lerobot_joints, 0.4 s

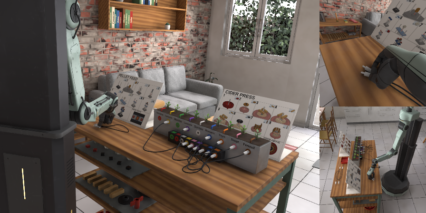R joints 2 8 84 24 -56 -3, 639 86 855, 0 37 -93, 100 2 0, 0, tips 23 53 125, 24 68 131, 8 52 90, -13 48 79. Torso joints 767. Base. Camera -909 -567 1468, 94 18 -28, 20 -98 5
{"j1.pos": 2.5, "j2.pos": 8.5, "j3.pos": 83.7, "j4.pos": 23.5, "j5.pos": -56.2, "j6.pos": -3.2, "grip.pos": 0, "thumb_x.pos": 22.8, "thumb_y.pos": 52.8, "thumb_z.pos": 124.7, "index_x.pos": 24.4, "index_y.pos": 68.4, "index_z.pos": 131.0, "middle_x.pos": 7.5, "middle_y.pos": 51.8, "middle_z.pos": 89.5, "ring_x.pos": -13.4, "ring_y.pos": 48.1, "ring_z.pos": 79.3, "t1.pos": 766.8, "forward.pos": 0.0, "left.pos": 0.0, "turn_left.pos": 0.0}

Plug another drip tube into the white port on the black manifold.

{"j1.pos": 2.2, "j2.pos": 5.9, "j3.pos": 87.3, "j4.pos": 23.0, "j5.pos": -57.4, "j6.pos": -2.5, "grip.pos": 0, "thumb_x.pos": 24.6, "thumb_y.pos": 63.1, "thumb_z.pos": 119.6, "index_x.pos": 27.9, "index_y.pos": 50.5, "index_z.pos": 120.8, "middle_x.pos": 8.0, "middle_y.pos": 52.2, "middle_z.pos": 82.8, "ring_x.pos": -13.3, "ring_y.pos": 48.2, "ring_z.pos": 73.2, "t1.pos": 766.4, "forward.pos": 0.0, "left.pos": 0.0, "turn_left.pos": 0.0}
